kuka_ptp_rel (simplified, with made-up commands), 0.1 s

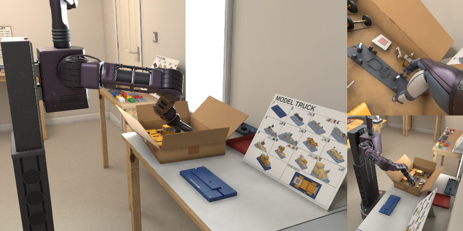R joints 85 25 -121 102 36 -66 110, 515 -58 30, 0 0 -100, 99 -15 0, 60, tips 13 3 105, 20 76 106, 5 76 106, -8 34 55, -18 33 50. Torso joints 681. Base. Camera -109 -1347 575, 39 88 -28, 91 -41 -1

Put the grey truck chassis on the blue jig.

PTP_REL {A1 -0.23, A2 -0.08, A3 0.00, A4 -0.27, A5 -0.16, A6 0.12, A7 0.01}
GRIP(60.4)
